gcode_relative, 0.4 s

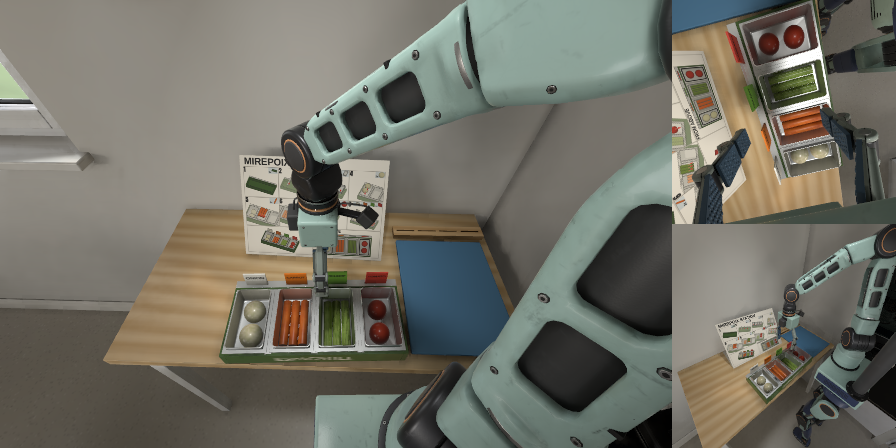R 325 160 1094, 0 0 -100, -100 -1 0, 100. Base. Camera -2 135 1579, 67 -1 -74, -1 -100 0

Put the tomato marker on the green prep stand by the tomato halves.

G91 G1 X0.0 Y0.1 Z6.1
